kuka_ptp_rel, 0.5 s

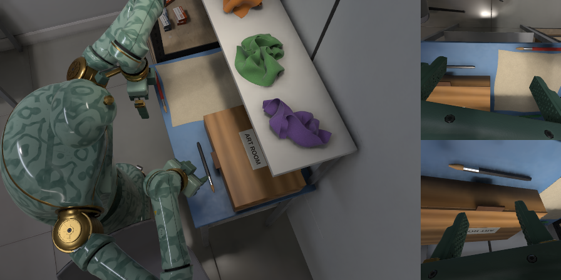R joints 115 45 -74 141 -128 92 -152, 457 -73 138, 40 41 -82, -69 72 3, 62. L joints 145 30 -66 117 -94 138 -130, 331 109 299, 0 0 -100, 0 100 0, 110. Torso joints 130. Base. Camera 472 -403 1144, 4 39 -92, 100 -9 0

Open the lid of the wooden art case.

R: PTP_REL {A1 -14.31, A2 1.57, A3 -4.38, A4 0.98, A5 -15.33, A6 -18.56, A7 -0.25}
R: GRIP(50.0)
